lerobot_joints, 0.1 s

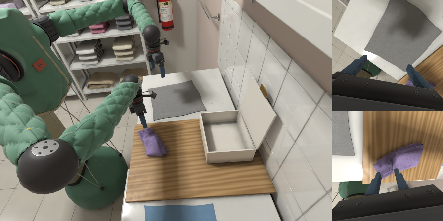R joints 88 47 -108 127 -111 92 62, 600 -209 69, 10 -30 -95, 33 -89 32, 37. L joints 90 38 -93 114 -92 87 -78, 688 77 183, 0 0 -100, 45 -89 0, 110. Torso joints 740. Camera 767 -845 750, -5 72 -69, 99 -4 -12
{"right_j1.pos": 88.4, "right_j2.pos": 47.4, "right_j3.pos": -108.0, "right_j4.pos": 127.1, "right_j5.pos": -111.3, "right_j6.pos": 92.1, "right_j7.pos": 62.3, "right_grip.pos": 34, "left_j1.pos": 90.0, "left_j2.pos": 38.5, "left_j3.pos": -93.4, "left_j4.pos": 114.1, "left_j5.pos": -92.1, "left_j6.pos": 86.9, "left_j7.pos": -77.5, "left_grip.pos": 100, "t1.pos": 739.7}

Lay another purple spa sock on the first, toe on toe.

{"right_j1.pos": 86.5, "right_j2.pos": 52.1, "right_j3.pos": -104.6, "right_j4.pos": 127.6, "right_j5.pos": -106.6, "right_j6.pos": 82.4, "right_j7.pos": 53.3, "right_grip.pos": 34, "left_j1.pos": 90.4, "left_j2.pos": 38.4, "left_j3.pos": -93.6, "left_j4.pos": 114.0, "left_j5.pos": -91.9, "left_j6.pos": 86.8, "left_j7.pos": -77.6, "left_grip.pos": 100, "t1.pos": 740.4}
